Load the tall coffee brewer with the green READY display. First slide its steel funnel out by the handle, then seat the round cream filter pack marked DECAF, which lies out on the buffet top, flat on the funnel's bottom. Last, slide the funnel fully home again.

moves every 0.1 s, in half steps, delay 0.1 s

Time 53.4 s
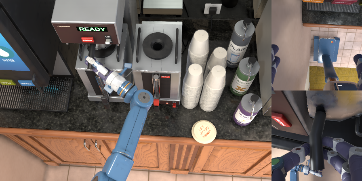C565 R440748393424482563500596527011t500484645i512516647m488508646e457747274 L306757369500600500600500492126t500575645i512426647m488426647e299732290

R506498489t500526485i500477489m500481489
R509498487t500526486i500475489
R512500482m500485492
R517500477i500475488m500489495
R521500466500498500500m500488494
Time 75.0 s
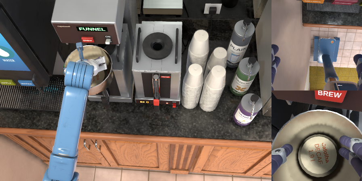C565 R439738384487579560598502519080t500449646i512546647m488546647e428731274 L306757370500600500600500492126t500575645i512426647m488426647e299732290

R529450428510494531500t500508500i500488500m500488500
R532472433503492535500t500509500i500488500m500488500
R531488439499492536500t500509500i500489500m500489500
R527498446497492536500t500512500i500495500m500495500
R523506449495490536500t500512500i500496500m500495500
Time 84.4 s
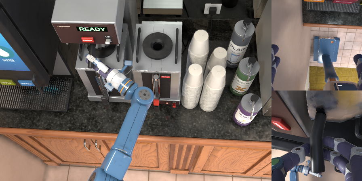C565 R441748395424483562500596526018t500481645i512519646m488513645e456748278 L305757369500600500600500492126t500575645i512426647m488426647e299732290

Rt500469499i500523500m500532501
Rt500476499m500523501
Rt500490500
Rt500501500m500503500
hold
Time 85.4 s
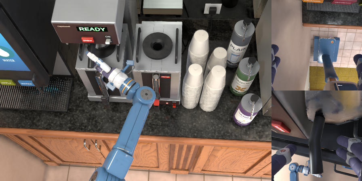C565 R442748396424483562500596526070t500456645i512543646m488543646e457749278 L306757369500600500600500492126t500575645i512426647m488426647e299732290

R506498483500500498500
R513502466500494498500
R521502445501486496500
R528504422499480494500
R533504411499476494500
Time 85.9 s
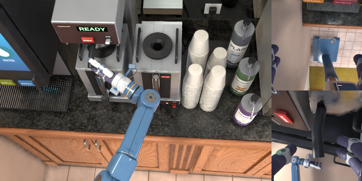C565 R444749388419485556500596527070t500456645i512543646m488543646e459749275 L306757369500600500600500492126t500575645i512426647m488426647e299732290

R533504409499476494500
R529504418499478494500
R519502438499484496500
R510502459498490498500
R505500476
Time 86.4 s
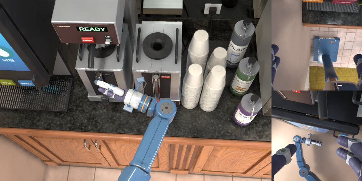C565 R451750369409489540500596527070t500456645i512543646m488543646e467753268 L306757369500600500600500492126t500575645i512426647m488426647e299732290

hold
hold
hold
hold
hold
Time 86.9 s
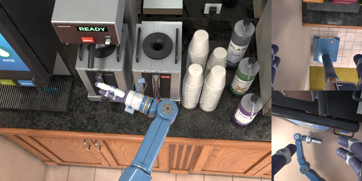C565 R451750368408489538500596526070t500456645i512543646m488543646e467753268 L306757369500600500600500492126t500575645i512426647m488426647e299732290

hold
hold
hold
hold
hold
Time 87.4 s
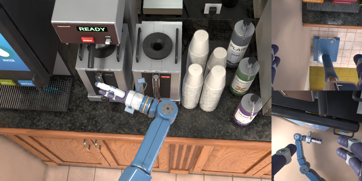C565 R451750368408489538500596526070t500456645i512543646m488543646e467753268 L306757369500600500600500492126t500575645i512426647m488426647e299732290

done
